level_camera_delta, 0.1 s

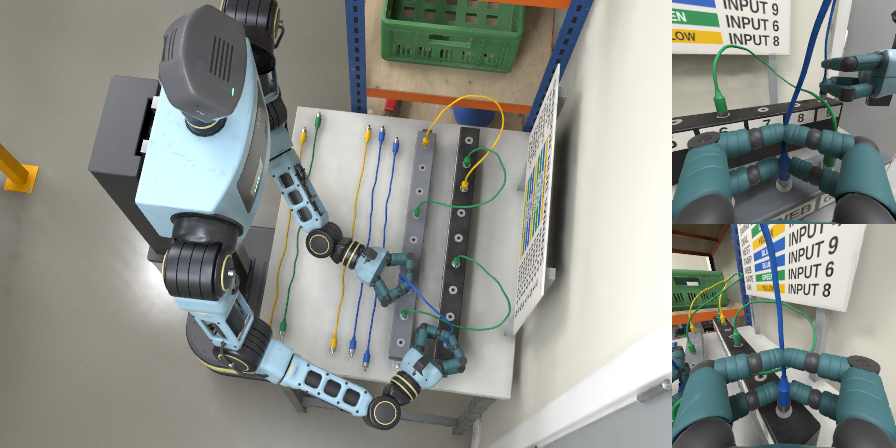R 165 1717 369, 69 6 72, 72 -1 -69, 0, tips 19 -5 106, 19 5 106, -19 11 107, -19 -11 106. L 90 1767 475, 87 6 -49, -49 2 -87, 0, tips 19 5 106, 19 -5 107, -19 -11 108, -19 11 107. Base. Camera 1849, -4 94 33, 100 4 0

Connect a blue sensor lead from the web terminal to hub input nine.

R499507500500500500500t500512490i500482482m500481482r500519483 L500507501500500500500t500488490i500519480m500520481r500480482 B500500500
